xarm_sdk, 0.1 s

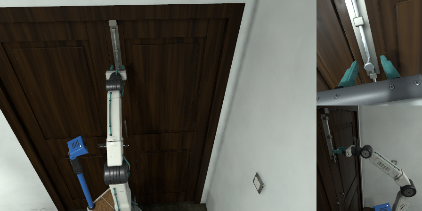R 578 315 1736, 71 70 0, 70 -71 0, 56. Camera -147 -634 2318, 61 52 -60, 65 -76 0
arm.set_servo_cartesian([578.3, 315.3, 1735.9, -126.8, -89.8, -8.4])
arm.set_gripper_position(432)

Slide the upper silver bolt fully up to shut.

arm.set_servo_cartesian([578.9, 317.0, 1735.8, -33.8, -89.7, -101.4])
arm.set_gripper_position(123)
